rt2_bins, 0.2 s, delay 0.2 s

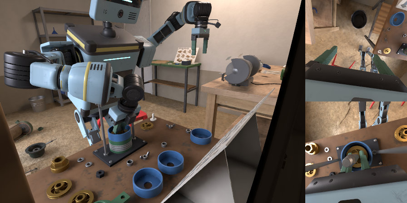R 425 -213 94, -48 -1 -88, -1 100 0, 22. L 455 335 349, 0 0 -100, 0 -100 0, 110. Base. Camera 935 -555 422, -65 68 -34, 73 68 -2

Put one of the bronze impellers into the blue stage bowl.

0 128 128 128 128 128 128 176 128 128 128 128 128 128 0 128 128 128
